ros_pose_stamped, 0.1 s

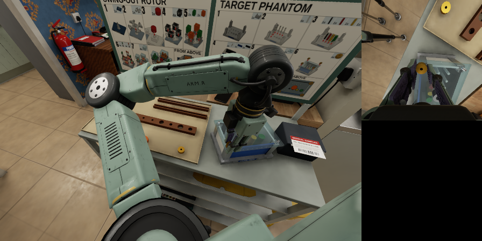R 394 -275 976, 1 0 -100, 98 -19 1, 24. Base. Head -23 47. Camera 230 -31 1347, 63 -27 -73, -39 -92 0
pose: {position: {x: 0.3939, y: -0.2745, z: 0.9765}, orientation: {x: 0.772, y: 0.635, z: 0.001, w: 0.003}}
gripper: {position: 0.0242}
base: {forward: 0.0000, left: 0.0000, turn_left: 0.000}
head: {pan: -0.401, tilt: 0.821}

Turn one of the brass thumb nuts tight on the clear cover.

pose: {position: {x: 0.3922, y: -0.2737, z: 0.9765}, orientation: {x: 0.777, y: 0.630, z: 0.000, w: 0.000}}
gripper: {position: 0.0094}
